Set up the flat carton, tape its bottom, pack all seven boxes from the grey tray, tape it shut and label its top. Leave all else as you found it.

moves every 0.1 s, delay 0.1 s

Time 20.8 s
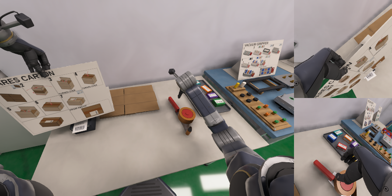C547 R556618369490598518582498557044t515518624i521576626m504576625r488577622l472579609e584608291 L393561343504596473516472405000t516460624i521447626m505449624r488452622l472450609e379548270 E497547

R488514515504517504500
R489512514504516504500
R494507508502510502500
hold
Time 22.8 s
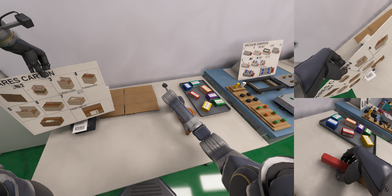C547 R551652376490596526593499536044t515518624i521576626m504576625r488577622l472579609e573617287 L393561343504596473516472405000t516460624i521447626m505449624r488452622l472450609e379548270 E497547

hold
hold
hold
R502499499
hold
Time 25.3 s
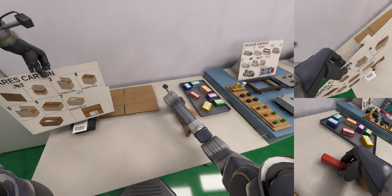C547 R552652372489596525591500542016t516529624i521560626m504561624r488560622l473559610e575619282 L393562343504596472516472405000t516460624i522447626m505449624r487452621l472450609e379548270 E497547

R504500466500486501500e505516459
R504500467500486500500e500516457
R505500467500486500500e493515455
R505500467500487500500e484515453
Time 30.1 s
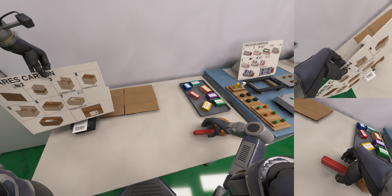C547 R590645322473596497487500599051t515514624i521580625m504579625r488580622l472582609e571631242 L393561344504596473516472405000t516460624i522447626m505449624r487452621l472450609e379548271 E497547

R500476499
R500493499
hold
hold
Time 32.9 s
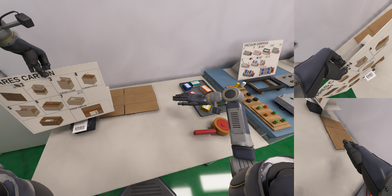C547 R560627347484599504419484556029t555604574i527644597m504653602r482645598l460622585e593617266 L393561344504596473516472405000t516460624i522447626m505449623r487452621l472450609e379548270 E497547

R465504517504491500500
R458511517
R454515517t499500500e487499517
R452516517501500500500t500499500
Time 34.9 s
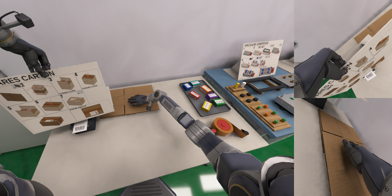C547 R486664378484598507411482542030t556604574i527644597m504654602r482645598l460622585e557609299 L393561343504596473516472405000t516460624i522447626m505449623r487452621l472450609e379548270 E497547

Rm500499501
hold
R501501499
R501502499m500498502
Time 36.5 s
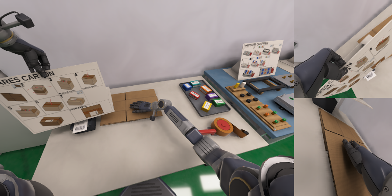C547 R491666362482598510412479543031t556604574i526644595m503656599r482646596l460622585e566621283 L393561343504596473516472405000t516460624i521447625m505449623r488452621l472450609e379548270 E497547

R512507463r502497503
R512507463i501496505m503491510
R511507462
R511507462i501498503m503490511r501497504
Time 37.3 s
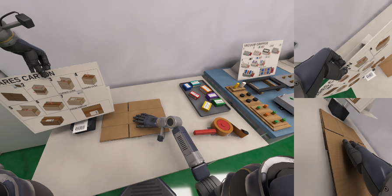C547 R499666334480597511412478543031t556604574i527645595m504656599r482646596l460622585e560633248 L393561344504596473516472405000t516460624i521447625m505449623r488452621l472450609e379548271 E497547

R511507462i501497504
R511507462m504488512r501496504
R511507463i501496504
R511507463i500494506m504488513
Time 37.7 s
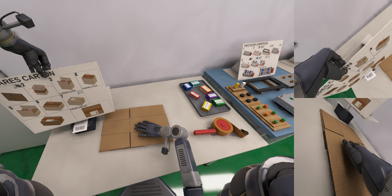C547 R503666319480597511413477543031t556604574i527645596m504655599r482645597l460622585e541632230 L393562344504596473516472405000t516460624i521447625m505449623r488452621l472450609e379548271 E497547

R510507467i500495505m504488513r501496505
R506508480i501497503m504487513
Ri501497503m504487513
Rm504486514r501497504
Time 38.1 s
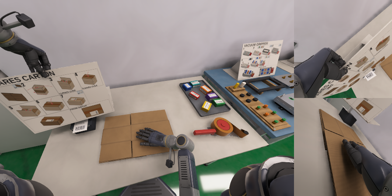C547 R506666308480597511413477543030t556604574i527644597m504655600r482645598l460622585e531626219 L393561344504596473516472405000t516460624i521447625m505449623r488452621l472450609e379548271 E497547

hold
R504499498m504485514r501497503 L508498503
R509479502m504485515 L526499512500501500500
R514463507496499496500i500498503m503486513r500497503 L542499520
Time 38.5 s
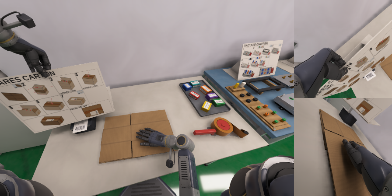C547 R506665308480598510412478543029t556604574i528642598m505653602r483644599l460622585e531627220 L394561345504596473516472405000t516460624i521447625m505449623r488452621l472450609e380548272 E497547

R517461510494502499500i499502498m500496504r499502498 L549498524500502500500
R519470510492505502500m497509492r499503497 L549498524
R520481510490508504500m497512489 L547499522501502500500e521493526
R520489510487511506500m498509490 L546500522501502500500e524491526
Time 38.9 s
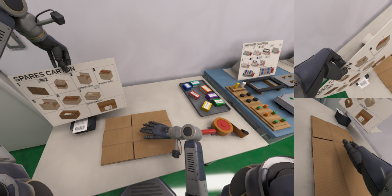C547 R513651311482598503413482547024t556604574i527642598m507644612r483644599l460622585e540631229 L413562354504596472514472405000t516460624i521448625m505449624r488451621l472450609e387547284 E497547

R521492510486512507500i500501499m499504495 L546499522500502500500e528491527
R522493510486511507500 L547499523500502500500
R522493510487511507500 L547499523
R521493510487512507500 L547499523501502500500
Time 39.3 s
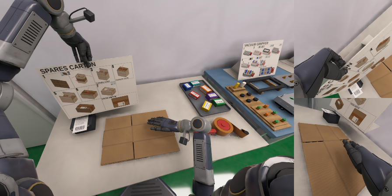C547 R521646315472595487424486564029t556604574i527644597m505653602r482645598l460622585e550634239 L433562365503596472511472405000t516460624i521448625m505449624r488451621l472450609e399543295 E497547

R521493509486512506500 L546499522
R521493509486511506500 L544502523501502500500e540494520
R521494510487511507500 L540508525500502500500e541496517
R521494510487512507500 L534515526500503500500e540501516
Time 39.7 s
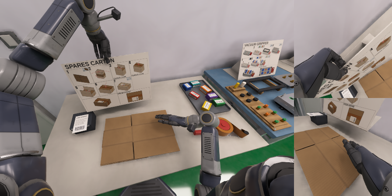C547 R530643319459588474438494578029t556604574i527644597m505653602r482645598l460622585e558634246 L453563375502596472508472404000t516460624i521448625m505449624r488451621l472450609e415541305 E497547

R521494509487511506500 L526524525501503500500e533508513
R521493509487511506500 L517530520501502500500t501475489
R520493509487511506500 L507534509
R520493509487511506500 L500533501
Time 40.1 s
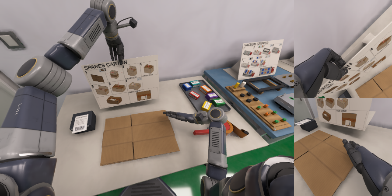C547 R538640324446577466452505588029t556604574i527644597m505653602r482645598l460622585e564632251 L464573386501596472505472404000t516460624i521448625m505449624r488451621l472450609e429543311 E497547

R520493508487512507500e517494510 L497531498
R519493508486512507500 L498526500501500499500
R516492509486511506500 L498519505502500499500
R510489510487511506500 L498513510502500500500
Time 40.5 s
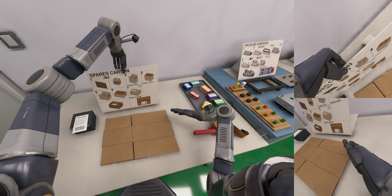C547 R547637328432563462467520592029t556604574i527644597m505653602r482645598l460622585e571630255 L465587387501596473505473404000t516461624i521448625m505449624r488451621l472450609e426552311 E497547

R500484510487511506500 L496509515503500500500
R492481510487511507500 L495508518504500500500
R489479511487512507500 L494508518504500500500
R489479511487512506500 L495509516504500500500
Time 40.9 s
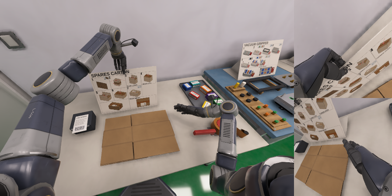C547 R547630333420548463480536591029t556604574i527644597m505653602r482645598l460622585e574628259 L463591394501597477504477403000t516460624i521448625m505449623r488451621l472450609e429554312 E497547

R489479510486511506500 L495508515505500500500
R488479510486511507500 L496507514505500500500
R488479510487512507500 L496506513505500500500l501501499
R489478510487512507500 L497505509504500500500
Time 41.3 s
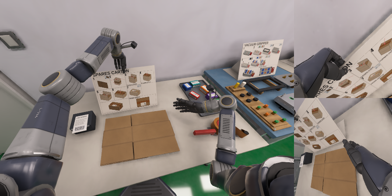C547 R542620338410532470491553584029t556604574i527644597m505653602r482645598l460622585e575627263 L461595402501598482504482402000t516460624i521448625m505449624r488451621l472450610e433555313 E497547

R489478510486512507500 L498503504
R488479510486511506500 L499502500502499500500
R489479510487511506500
R489479510487512507500
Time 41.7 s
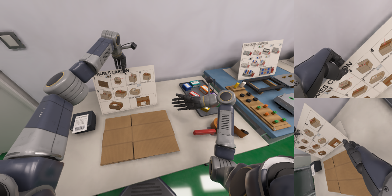C547 R537611343403518481499569573029t556604574i527644597m505653602r482645598l460622585e576626268 L461596405501599485504485401000t516461624i521448625m505449624r488451621l472449609e434556314 E497547

R488479510487512507500
R488479510486511507500
R488479510486511507500 Lt500475489i498523488l502502499
R488478510487512507500e504493512
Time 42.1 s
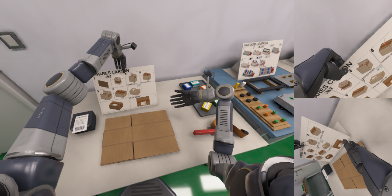C547 R532601349400506496502582557029t556604574i527644597m505653602r482645598l460622585e576624273 L461596405501599486504486401000t516461624i521448625m505449624r488451621l472449609e434556313 E497547

R488478509487512507500
R490482508489510506500
R494491504494505503500
hold
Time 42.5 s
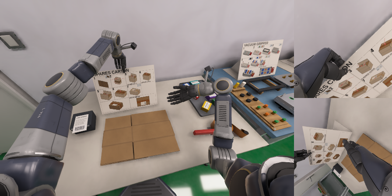C547 R527592354401497512502592540029t556604574i527644597m505653602r482645598l460622585e577621278 L461596405501599486504486401000t516461624i520448625m505449624r488451621l472449609e434556313 E497547

R500499499
R500499499500500500500
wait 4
R499500500
hold
hold
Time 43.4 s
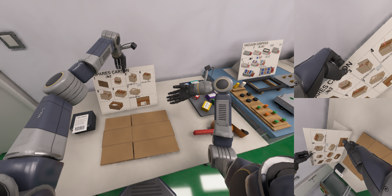C547 R527591354401496513502592539029t556604574i527644597m505653602r482645598l460622585e577621278 L461596405501599486504486401000t516461624i520448625m505449624r488451621l472449609e434556313 E497547

R499499499 L499500499500500500500
hold
hold
L500500498
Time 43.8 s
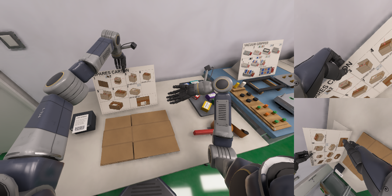C547 R527591354401496513502592538029t556604574i527644597m505653602r482645598l460622585e577621278 L461596405501599485504485401000t516461624i520447625m505449624r488451621l472449609e435555313 E497547

L499499498500500500500
hold
hold
hold
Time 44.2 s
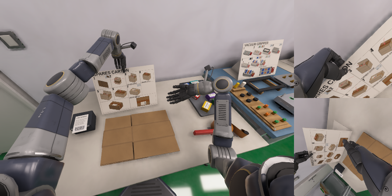C547 R527591354401496513502592538029t556604574i527644597m505653602r482645598l460622585e577621278 L461596404501599484504484401000t516460624i520447625m505449624r488451621l472449609e435555313 E497547

hold
Lt500486495i499513494m500504498r500502499l501501500
Lt500499500i500501500m500501500r500501500l500501500
Lt500501500i500499500m500499500r500499500l500499500
Lt500503500i501498500m500497500r500497500
L500500498t500503500i500497500m500496500r500497499l500496500
Lt500507500i500492500m500492500r500490500l500489500
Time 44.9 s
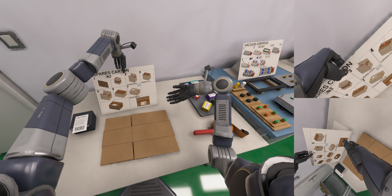C547 R527591354401496513502592538029t556604574i527644597m505653602r482645598l460622585e577621278 L461596405501599485504485401003t516463624i520445626m505446624r488449621l472448609e435555313 E497547

Lt499516500i500483500m500488500r500480501l500481500
Lt499521500i500479500m500478501r500478501l500476500
Lt499521500i500481500r500477500l500477500
Li500487500m500485501l501486500
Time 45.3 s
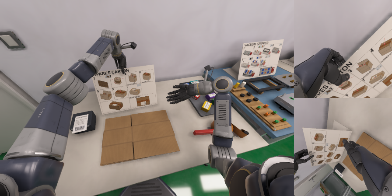C547 R527591354401496513502592538029t556604574i527644597m505653602r482645598l460622585e577621278 L461596405501599485504485401039t515481625i520426626m504428625r487427622l472425610e435555313 E497547

Lm500491500r500491499
Ll501496500
hold
hold
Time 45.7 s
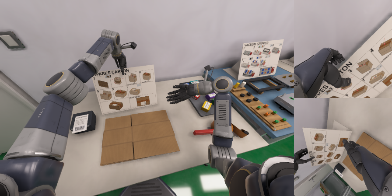C547 R527591354401496513502592538029t556604574i527644597m505653602r482645598l460622585e577621278 L461596405501599485504485401060t515491624i521416626m504416625r487415621l473413610e435555313 E497547

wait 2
Ll500499499
hold
L501495500503500500500l500501500
L504487504509499501500l500501500
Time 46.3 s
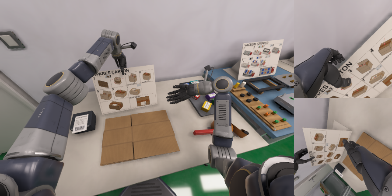C547 R527591354401496513502592538029t556604574i527644597m505653602r482645598l460622585e577621278 L461596405501599485504485401060t515491624i521416626m504416625r487415621l473412609e435555313 E497547

L505476504511499501500
L504465500509499501500
L500463493505498498500
L494472484499496494500
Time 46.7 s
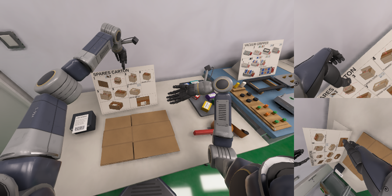C547 R527591354401496513502592538029t556604574i527644597m505653602r482645598l460622585e577621278 L463584406500600499506499400060t515491624i521416626m504416625r487415621l473413609e431554312 E497547

L488484478495494490500
L485493474494493487500e472502492
L483498472493492485500
L482499471492492485500
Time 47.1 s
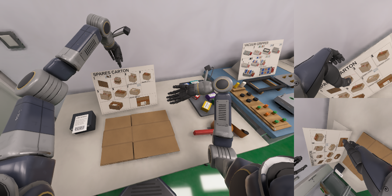C547 R527591354401496513502592538029t556604574i527644597m505653602r482645598l460622585e577621278 L458578397516598493514491401060t515491624i521416626m504416625r487415621l473413609e420552309 E497547

L483499471492492485500
L484499472492492485500
L484500472492492485500
L484500471492492485500
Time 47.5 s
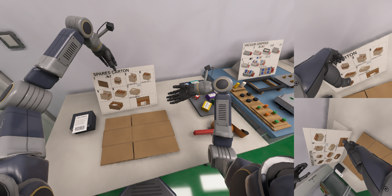C547 R527591354401496513502592538029t556604574i527644597m505653602r482645598l460622585e577621278 L452578385539591486523476406060t515491624i521416626m504416625r487415621l473413609e408558304 E497547

L483500471492492485500e477516482
L483500473493492485500e478513482
L482500476493492485500e482515483
L480500480492492485500
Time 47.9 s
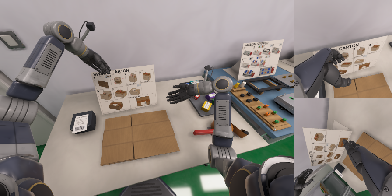C547 R527591354401496513502592539029t556604574i527644597m505653602r482645598l460622585e577621278 L446577373560578483527461412060t515491624i521416626m504416625r487415621l473413609e397565295 E497547

L479501482492492486500
L479502483493492486500
L480501484493492485500
L480501483492492485500
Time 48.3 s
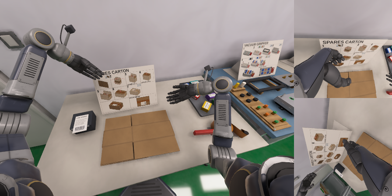C547 R527591354401496513502592538029t556604574i527644597m505653602r482645598l460622585e577621278 L437578366578561485528445421060t515491624i521416626m504416625r487415621l473413609e391573288 E497547

L480501483492492486500
L480501483493492486500
L480501483493492486500e492514481
L480502483493492486500
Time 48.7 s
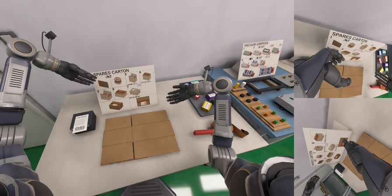C547 R527591354401496513502592538029t556604574i527644597m505653602r482645598l460622585e577621278 L429577359591541489523431431060t515491624i521416626m504416625r487415621l473413609e387580281 E497547

L480502483493492486500
L480501483493492485500
L481501482493492485500
L481501482493492486500
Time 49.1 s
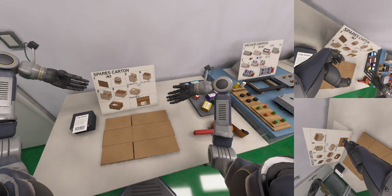C547 R527591354401496513502592538029t556604574i527644597m505653602r482645598l460622585e577621278 L420577353598519498514420442060t515491624i521416626m504416625r487415621l473413609e385587272 E497547

L483503483493492486500
L486506486492492486500
L490511490492492486500
L496517494493491486500
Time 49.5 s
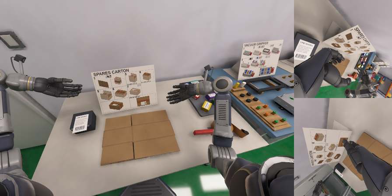C547 R527591354401496513502592539029t556604574i527644597m505653602r482645598l460622585e577621278 L413579347599498510503412453060t515491624i521416626m504416625r487415621l473413609e385594265 E497547

L500522497493491485500
L502523497493492485500e513523486
L502519498495494489500
L501509498497497495500
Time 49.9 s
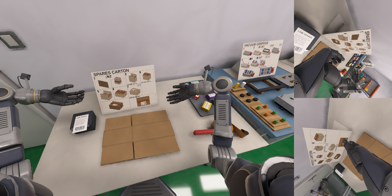C547 R527591354401496513502592539029t556604574i527644597m505653602r482645598l460622585e577621278 L412588346595478524488408462060t515491624i521416626m504416625r487415621l473413609e390605259 E497547

L501502499499499499500
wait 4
L500499499
hold
L500499499
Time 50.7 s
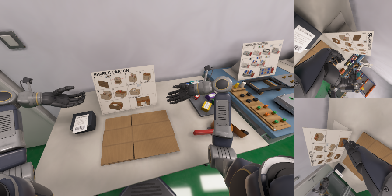C547 R527591354401496513502592538029t556604574i527644597m505653602r482645598l460622585e577621278 L412589346594476526487408463060t515491624i521416626m504416625r487415621l473413609e392607257 E497547

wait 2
Li500499499
Lt513493501i501491499m500496501
Lt541472495i503471494m500484501r500491500l499497499
Lt554448479i504458485m500461497r498474498l496489496
Lt540432462i505454475m500444483r496455488l491475487
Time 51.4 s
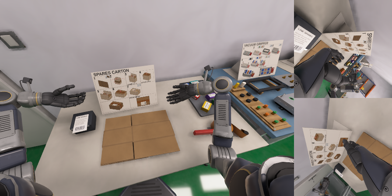C547 R527591354401496513502592538029t556604574i527644597m505653602r482645598l460622585e577621278 L412589346594476526487408463061t531483625i522405625m504410627r487413621l472413609e392607257 E497547

Lt499429454i503470479m500455481r496454479l489470480
Lt484453468m500477485r497469480
Lt485478485i501495494m500490491
Lt493494496m500493493r499494494l499495494
